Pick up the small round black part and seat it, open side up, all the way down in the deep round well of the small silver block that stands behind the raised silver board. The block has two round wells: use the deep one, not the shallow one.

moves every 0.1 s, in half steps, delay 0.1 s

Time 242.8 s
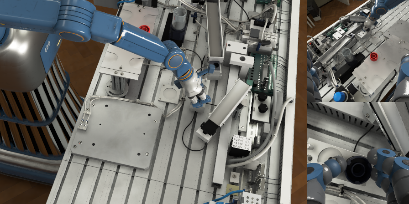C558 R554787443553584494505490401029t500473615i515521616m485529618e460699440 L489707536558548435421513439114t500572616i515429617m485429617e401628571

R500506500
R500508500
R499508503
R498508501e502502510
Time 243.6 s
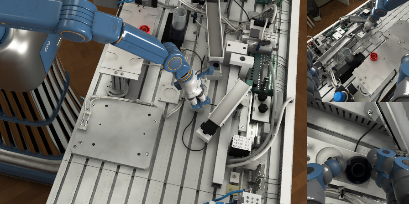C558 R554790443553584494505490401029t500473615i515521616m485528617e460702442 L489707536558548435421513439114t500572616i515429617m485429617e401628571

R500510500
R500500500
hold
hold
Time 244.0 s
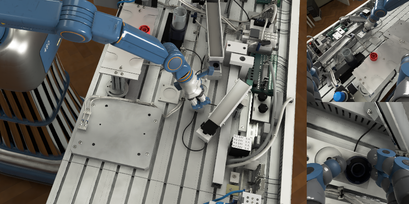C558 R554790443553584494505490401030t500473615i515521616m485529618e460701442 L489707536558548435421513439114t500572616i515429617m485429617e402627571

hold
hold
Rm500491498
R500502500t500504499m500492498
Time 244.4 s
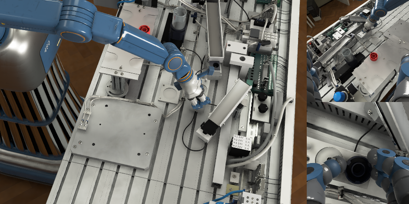C558 R554790443553584494505490401030t500473615i515521616m486528618e460701441 L489707536558548435421513439114t500572616i515429617m485429617e402627571

R500504500
R498508501
R498510501
R501512502
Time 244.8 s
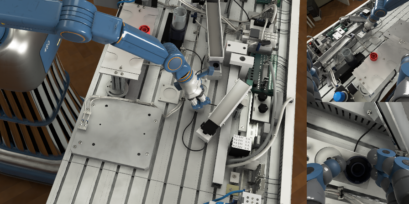C558 R554790443554584494505489401030t500472616i515521616m486528617e460702442 L489707536558548435421513439114t500572616i515429617m485429617e402627571

R501510502
R500500500
hold
hold
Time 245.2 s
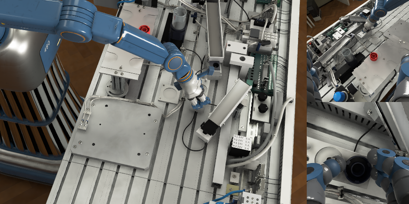C558 R554790443553584494505490401030t500472616i515521616m485528617e460702441 L489707536558548435421513439114t500572616i515429617m485429617e402627571

R498502501
hold
hold
Rt500504499m499495499
Rt500501500m500499500
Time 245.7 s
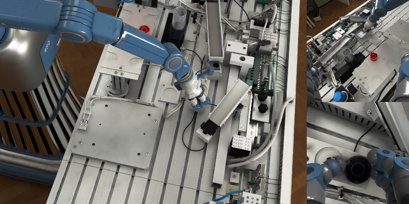C558 R554790443553584494505490401030t500472616i515521616m486528618e460702441 L489707536558548435421513439114t500572616i515429617m485429617e402627571

Rt500499500i500501500m500501500
Rt500498500i500502500m500502500
Rt500498500i500503500m500503500
Rt500498499i500504500m500503500
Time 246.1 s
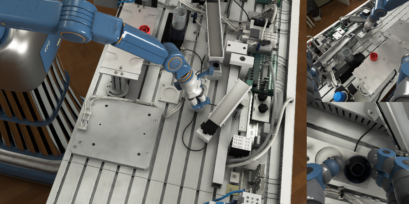C558 R554790443553584494505490401033t500470616i515523616m486529617e460702441 L489707536558548435421513439114t500572616i515429617m485429617e402627571

Rt500495499i500508500m499506500
Rt500496500i500508501m499504500
Ri500507501m499502500
Ri500505501
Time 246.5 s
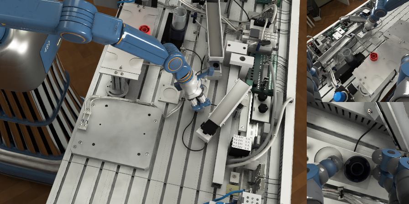C558 R554790443553584494505490401043t500466616i515530616m485533617e460702441 L489707536558548435421513439114t500572616i515429617m485429617e402627571

R498492501t500496500i500507501m499504500
R498480501t500490500i500511501m500509500
R496464501t500488500i500514501m500512500
R490448502i500511500
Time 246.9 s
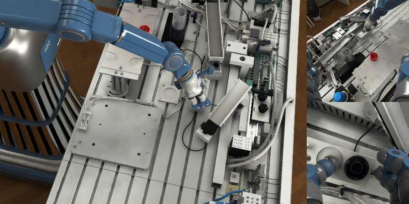C558 R553786443553584494505490401057t500459616i515538618m485539618e460698441 L489707536558548435421513439114t500572616i515429617m485429617e402627571

R482440503
R474440506
R468448506
R471456507
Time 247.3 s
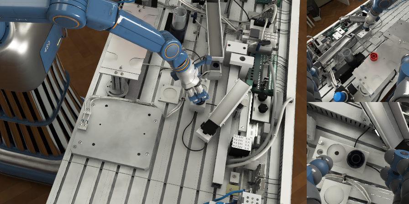C558 R548774444554584494505490401069t500454616i515545617m485545618e457683440 L489707536558548435421513439114t500572616i515429617m485429617e402627571

R476464505
R482474503
R486484501
hold
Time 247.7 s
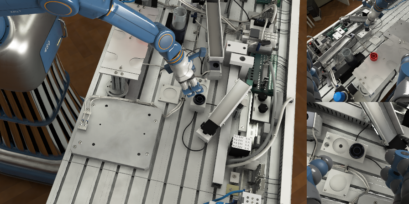C558 R544768445553584494505490401069t500454616i515545617m485545617e454675441 L489707536558548435421513439114t500572616i515429617m485429617e402627571

hold
R500498500
R500498500
hold
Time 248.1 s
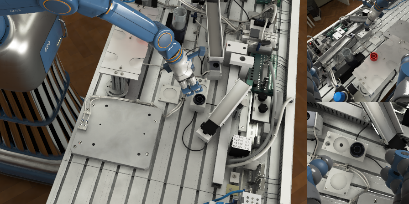C558 R544767445553584494505490401069t500454616i515545617m485545617e454674441 L489707536558548435421513439114t500572616i515429617m485429617e402627571

hold
hold
hold
hold
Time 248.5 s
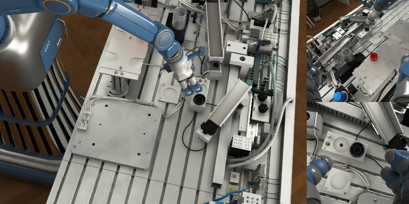C558 R544768445553584494505490401069t500454616i515545617m485545617e454674441 L489707536558548435421513439114t500572616i515429617m485429617e402627571

done
